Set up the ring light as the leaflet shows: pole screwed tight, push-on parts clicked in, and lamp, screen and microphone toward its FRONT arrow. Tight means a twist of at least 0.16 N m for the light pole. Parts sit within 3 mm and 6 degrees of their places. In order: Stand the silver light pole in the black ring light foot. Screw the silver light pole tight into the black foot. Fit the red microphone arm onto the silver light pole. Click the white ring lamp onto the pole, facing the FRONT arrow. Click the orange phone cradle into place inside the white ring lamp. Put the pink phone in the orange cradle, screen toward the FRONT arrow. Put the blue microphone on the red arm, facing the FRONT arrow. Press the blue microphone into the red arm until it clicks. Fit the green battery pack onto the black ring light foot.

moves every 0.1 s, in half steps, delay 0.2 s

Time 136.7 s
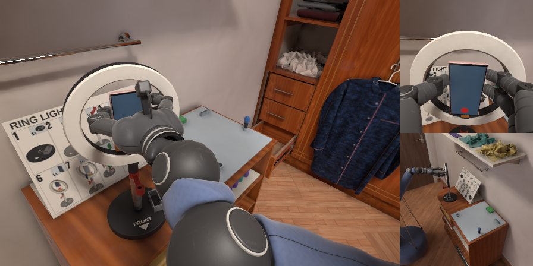C533 R470558356450517585586500550060t500459676i515541678m485541678e608594280

R496498506
R496498508
R496496508
R496496508500502498500
R494496506
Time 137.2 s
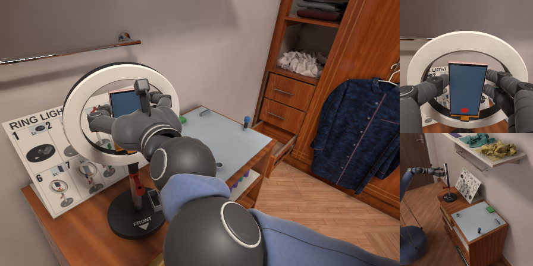C533 R469558358450517585586500550060t500459676i515541678m485541678e607594282

R494498506
R496498508
R496498508
R496496508
R496496506
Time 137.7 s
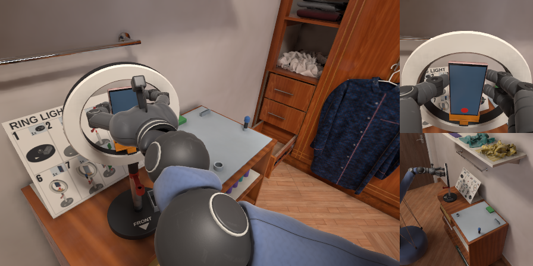C533 R468558361451518586587500549060t500459676i515541678m485541678e605594283

R496500504
R498506500
R500508496
R500506496
R500506496
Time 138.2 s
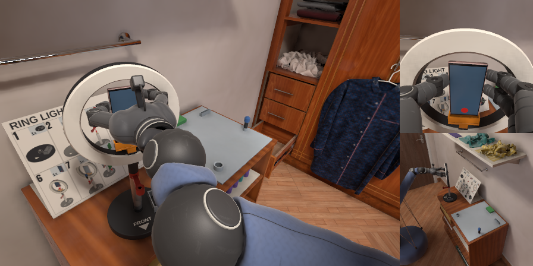C533 R467560363451518586587500549060t500459676i515541678m485541678e604594284

R500508496
R500508496
R500508498
R498508498
R498508498
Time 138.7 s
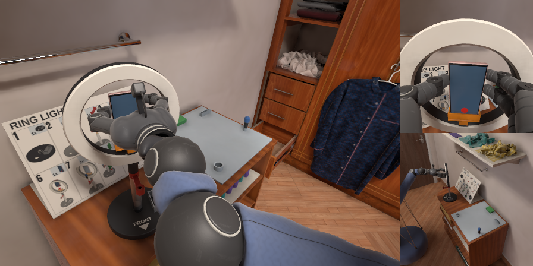C533 R467563363451518586587500549060t500459676i515541678m485541678e606594284

R500508496
R500508496e504500508
R500496496e500500502
R500496498e498500496
hold
